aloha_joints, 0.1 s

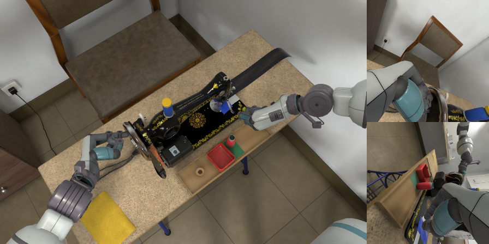R joints 63 97 -53 128 120 -15 -103, 589 -366 830, 70 0 -71, 2 100 3, 0, tips 21 46 153, 25 70 155, 9 55 92. L joints 111 58 -86 120 59 -29 115, 720 31 941, -1 -92 -38, -95 -11 30, 0, tips 30 -54 100, 26 -58 153, 8 -54 93. Torso joints 329. Base. Camera 324 61 1800, 35 -21 -91, -59 -81 -3
[1.930, 1.016, -1.501, 2.091, 1.032, -0.498, 2.008, 0.00, 0.030, -0.054, 0.100, 0.026, -0.058, 0.153, 0.008, -0.054, 0.093, 1.101, 1.698, -0.924, 2.236, 2.097, -0.261, -1.791, 0.00, 0.021, 0.046, 0.153, 0.025, 0.070, 0.155, 0.009, 0.055, 0.092, 0.329, 0.000, 0.000, 0.000]

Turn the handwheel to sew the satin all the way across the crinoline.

[1.850, 0.973, -1.502, 2.024, 0.962, -0.442, 2.002, 0.00, 0.030, -0.055, 0.099, 0.026, -0.061, 0.154, 0.008, -0.054, 0.093, 1.107, 1.698, -0.933, 2.232, 2.115, -0.261, -1.812, 0.00, 0.021, 0.046, 0.153, 0.025, 0.070, 0.155, 0.009, 0.055, 0.093, 0.330, 0.000, 0.000, 0.000]
